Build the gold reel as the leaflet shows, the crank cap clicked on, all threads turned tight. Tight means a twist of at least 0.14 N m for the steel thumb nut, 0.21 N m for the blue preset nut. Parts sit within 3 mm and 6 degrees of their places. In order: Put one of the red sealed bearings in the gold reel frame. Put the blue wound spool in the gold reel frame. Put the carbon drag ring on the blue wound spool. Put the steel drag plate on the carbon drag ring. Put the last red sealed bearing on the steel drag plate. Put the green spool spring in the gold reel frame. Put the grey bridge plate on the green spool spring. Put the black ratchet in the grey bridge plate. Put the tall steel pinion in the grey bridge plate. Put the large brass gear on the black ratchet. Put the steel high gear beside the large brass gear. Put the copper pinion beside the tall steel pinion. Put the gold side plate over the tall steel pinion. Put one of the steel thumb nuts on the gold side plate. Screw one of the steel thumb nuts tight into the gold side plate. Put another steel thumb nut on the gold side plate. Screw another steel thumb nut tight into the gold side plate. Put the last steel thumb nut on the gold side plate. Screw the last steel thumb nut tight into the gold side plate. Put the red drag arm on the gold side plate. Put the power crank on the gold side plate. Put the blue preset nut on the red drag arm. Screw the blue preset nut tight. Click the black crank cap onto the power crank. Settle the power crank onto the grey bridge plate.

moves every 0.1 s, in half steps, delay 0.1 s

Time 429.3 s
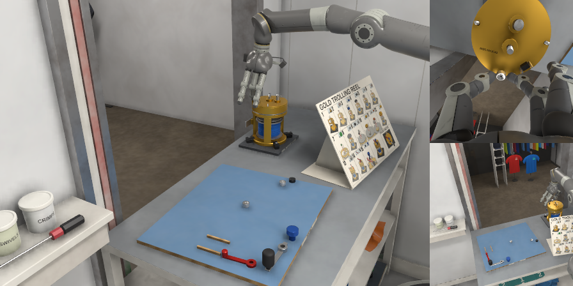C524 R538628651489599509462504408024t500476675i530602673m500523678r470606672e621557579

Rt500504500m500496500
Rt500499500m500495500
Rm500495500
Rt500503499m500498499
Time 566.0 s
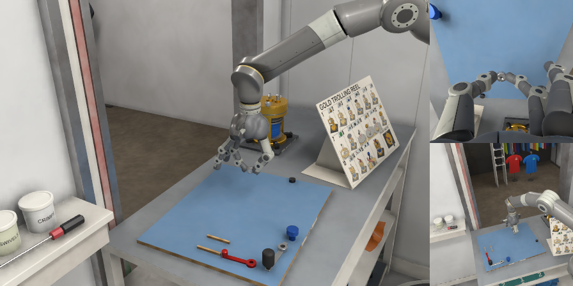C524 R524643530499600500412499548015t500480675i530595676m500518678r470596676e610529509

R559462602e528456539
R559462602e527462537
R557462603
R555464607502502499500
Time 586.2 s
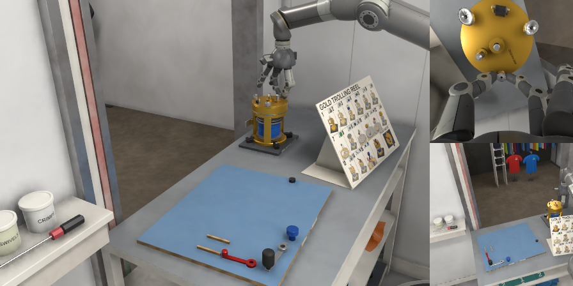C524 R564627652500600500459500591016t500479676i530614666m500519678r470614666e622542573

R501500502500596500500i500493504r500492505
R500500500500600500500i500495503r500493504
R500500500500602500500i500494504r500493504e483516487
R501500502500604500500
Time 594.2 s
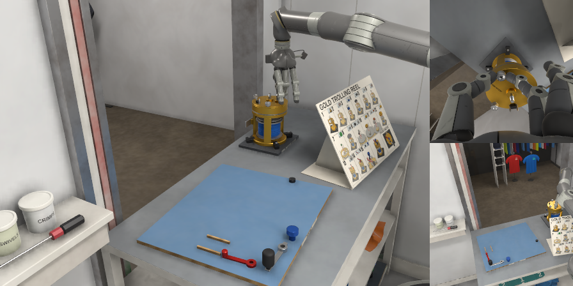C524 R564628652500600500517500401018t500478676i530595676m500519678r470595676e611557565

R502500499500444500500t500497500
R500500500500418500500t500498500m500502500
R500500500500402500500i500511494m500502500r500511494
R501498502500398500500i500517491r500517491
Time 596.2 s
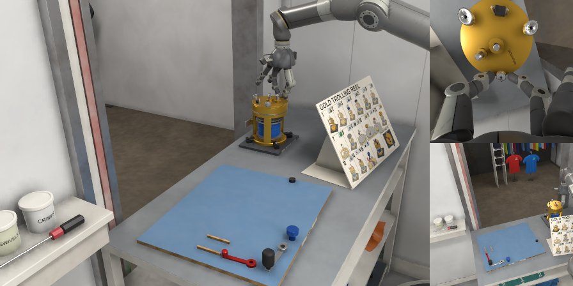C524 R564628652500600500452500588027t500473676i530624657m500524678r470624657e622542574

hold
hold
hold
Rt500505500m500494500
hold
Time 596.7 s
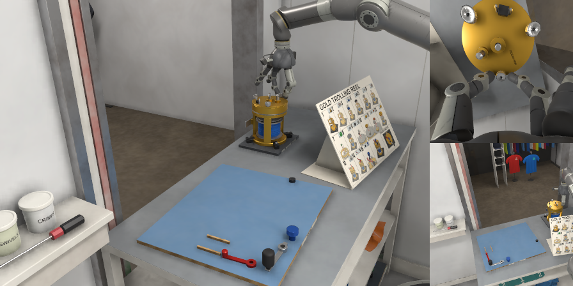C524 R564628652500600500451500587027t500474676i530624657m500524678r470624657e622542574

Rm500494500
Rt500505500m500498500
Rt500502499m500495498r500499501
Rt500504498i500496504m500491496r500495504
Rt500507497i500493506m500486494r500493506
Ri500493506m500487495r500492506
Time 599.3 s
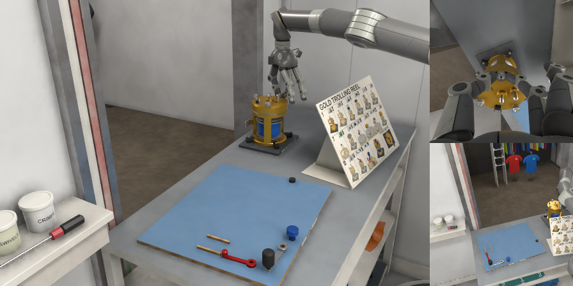C524 R564628652500600500546500411016t500478676i530595676m500518678r470595676e612554565

R500498500500528500500
hold
hold
hold
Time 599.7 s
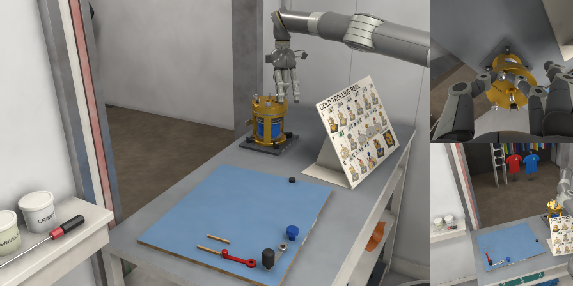C524 R564628652500600500515500401016t500478676i530595676m500518678r470595676e611557565

hold
hold
R501496502
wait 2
Rt500505498m500492497
R502496499500494500500t500501500m500498500
R502496499500480500500t500499500m500501500
R500498500500462500500t500497500m500502500
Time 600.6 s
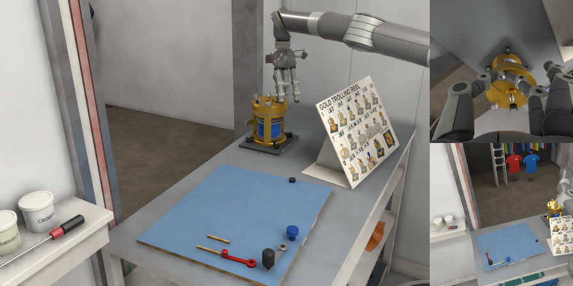C524 R564627652500600500518500402017t500478676i530595676m500519678r470595676e611557565

R500500500502434499500t500497499m500503499
R500502500500408500500t500497500m500503500
R502500499500398500500t500498500i500502499m500503500r500502499
R503500501500398500500i500515492r500514493
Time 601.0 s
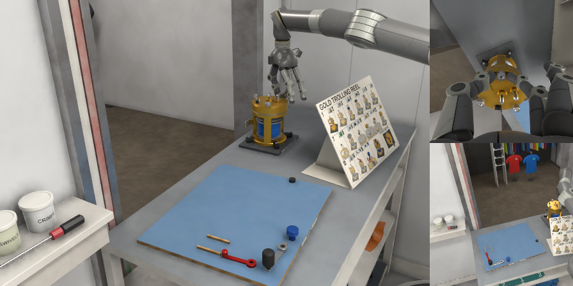C524 R564627652500600500562500421023t500475676i530595676m500522678r470595676e612554566

R500500500500398500500i500517491r500517491
R498500501500398500500i500516490r500520488
R500500500500396500500i500515489r500516488e509486507
R502498499500396500500i500513490r500512491
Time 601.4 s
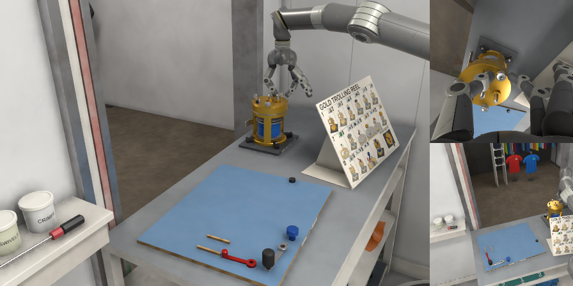C524 R564627652500600500599500488026t500474676i530611667m500524678r470612667e615550567

R502500499500398500500
R500498500500398500500r500503497
R500500500498398501500
R500500500498398501500i500501499r500501499
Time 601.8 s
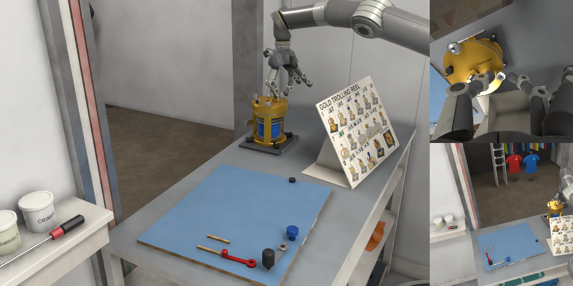C524 R564627652500600500578500563026t500474676i530624658m500524678r470624658e617546569

R500498500500398500500r500505496e509492507
R500498500500398500500r500505496
R499500498500398500500
R501500502500398500500
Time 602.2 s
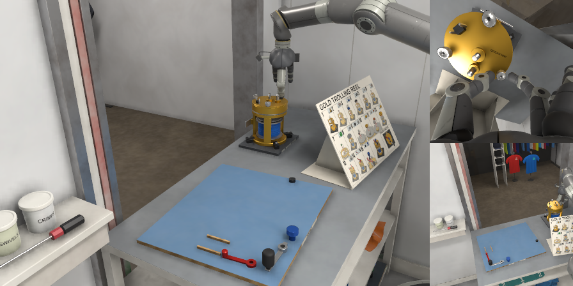C524 R564627652500600500510500599026t500474676i530624657m500524678r470625657e620544571

R501500502500410500500
R500500500500450500500
R500498500500486500500
hold
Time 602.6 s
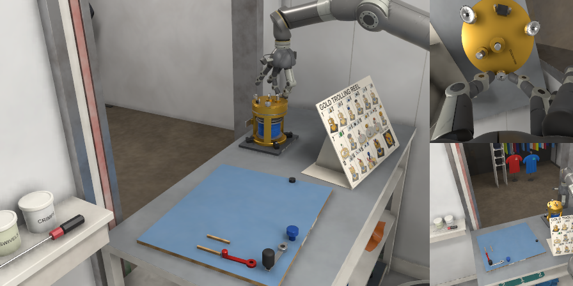C524 R564627652500600500451500587026t500474676i530624657m500524678r470623658e622542573

hold
Rt500505500m500494500
hold
Rm500494500
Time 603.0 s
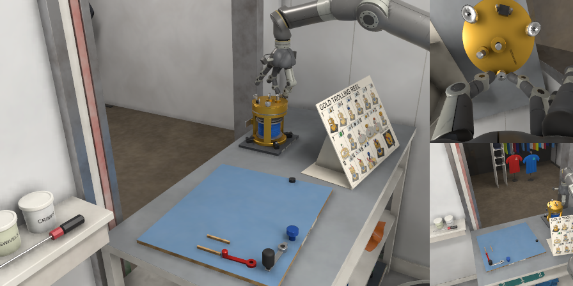C524 R564627652500600500451500587022t500476676i530624657m500521678r470623658e622542574

Rt500501500m500499499
Rt500502499i500499501m500494498r500500499
Rt500505498i500494505m500490496r500497502
Rt500508497i500493506m500486495r500494505
Ri500492506r500493505
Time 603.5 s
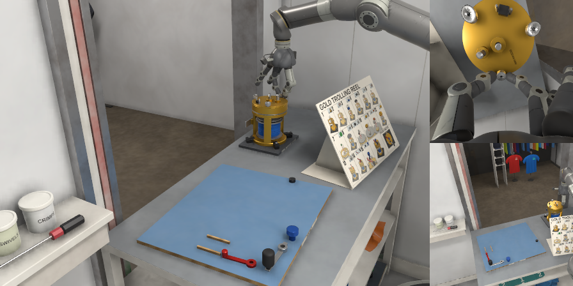C524 R564627652500600500451500587017t500478675i530621660m500519678r470618663e622542574

R500500500500506500500i500492506r500494504
R500500500500528500500i500492506r500496503
R500500500500552500500i500492505
R499500498500578500500i500492505r500502499
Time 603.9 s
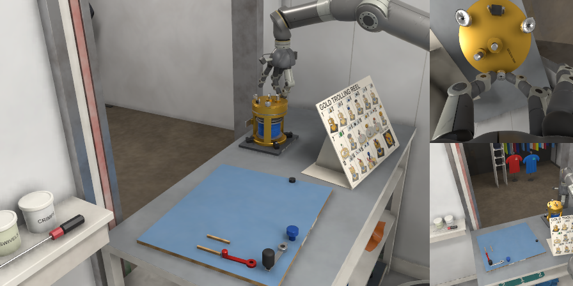C524 R564627652500600500464500593017t500478675i530612667m500518678r470607671e622542573

R500500500500596500500i500492505
R500500500500600500500i500492505
R500500500500602500500i500492504
R500500500500604500500e484514484
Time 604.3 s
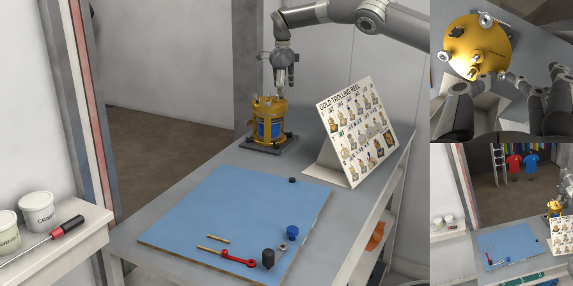C524 R564627652500600500534500594017t500478675i530602673m500518678r470608670e620544572

R500500500500606500500i500495502r500499500
R500500500500608500500
R500500500500608500500i500497501r500498501
R500500500500604500500r500495503
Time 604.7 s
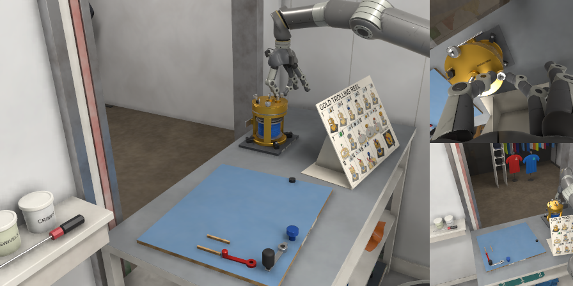C524 R564627652500600500592500539017t500478675i530596675m500518678r470607671e616547569

R501500502502602499500r500494503
R501500502500602500500
R501500502500602500500r500496502
R501500502500600500500r500496502e487524494
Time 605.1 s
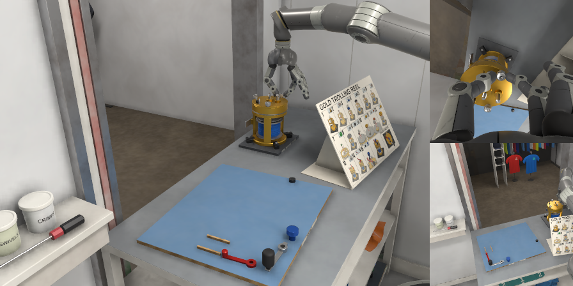C524 R564627652500600500592500462017t500478675i530594676m500518678r470601674e614550567

R501500502499600498500
R501500502499602498500
R503500501500602500500r500497501
R503498501502574499500
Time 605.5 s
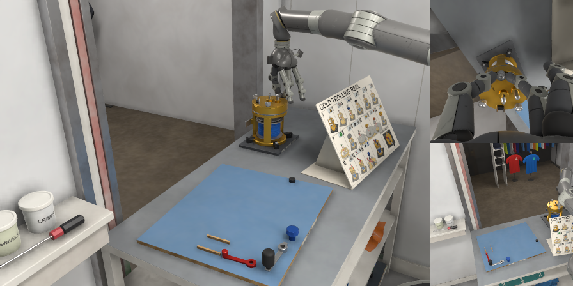C524 R564627652500600499539499408017t500478675i530594676m500518678r470597675e612555566

R501500502500532500500
R503500501500508500500
hold
Rm500489496
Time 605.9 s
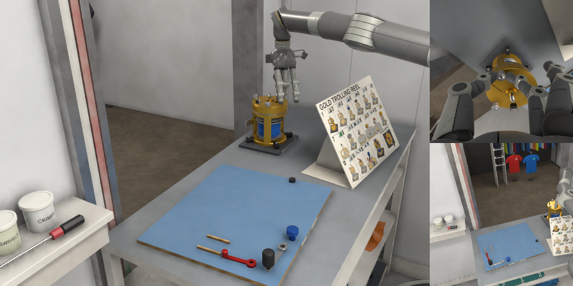C524 R564627652500600500515500401017t500478675i530594676m500518678r470595676e611557565

R503500501500498500500t500503499m500494498
R503498501500496500500t500499500m500501500
R503498501500484500500t500498500m500502500
R501500502500470500500t500497500m500503500
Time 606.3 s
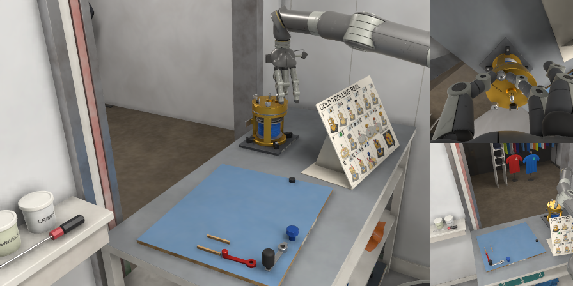C524 R564627652500600500518500402019t500477676i530594676m500520678r470595676e611556565

R500500500500444500500t500497500
R499500498500416500500t500499500i500502499m500503500r500502499
R500500500500402500500t500499500i500510495r500510495
R500500500500398500500i500520489r500519490
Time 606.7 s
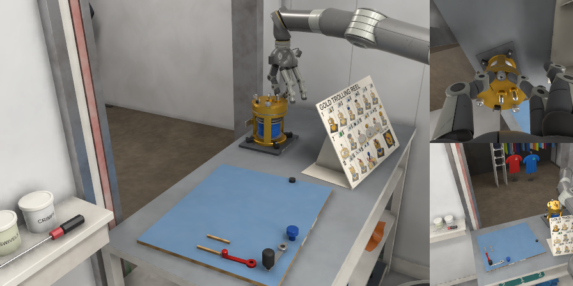C524 R564627652500600500563500422025t500475676i530595675m500523678r470596676e612554566

R500500500500396500500i500518490r500519488e508486505
R500498500500396500500t500499500i500514491r500514490
R500500500500398500500i500512491
R500500500500398500500i500509493r500506495
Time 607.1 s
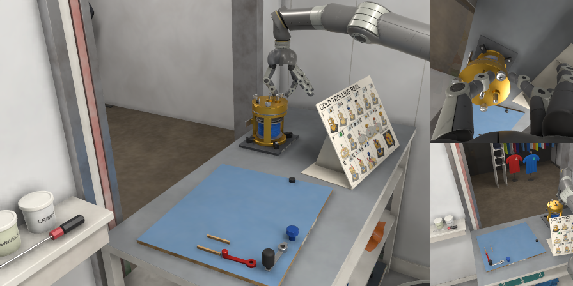C524 R564627652500600500600500491026t500474676i530616664m500524678r470614666e614550567

R501500502500398500500i500506495r500506495
R502500499498398501500
R500498500498398501500r500506495
R500498500500398500500i500501499
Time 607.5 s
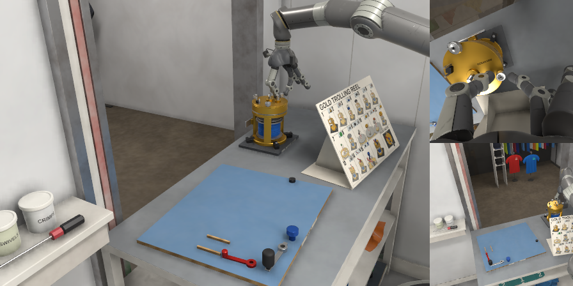C524 R565627652500600500577500564027t500474676i530624658m500524678r470616665e617547569

R500498500500396500500e508492505
R502500499500396500500r500505496
R500502500500398500500r500505496
R500500500500398500500r500505496
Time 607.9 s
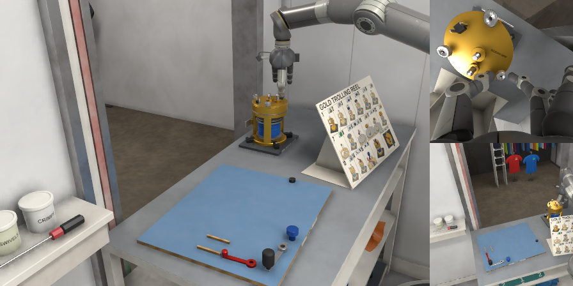C524 R564628652500600500508500600027t500474676i530625657m500524678r470620662e619544571

R500498500500400500500r500504496
R499498498500434500500
R500500500500476500500r500503497
Rr500505496
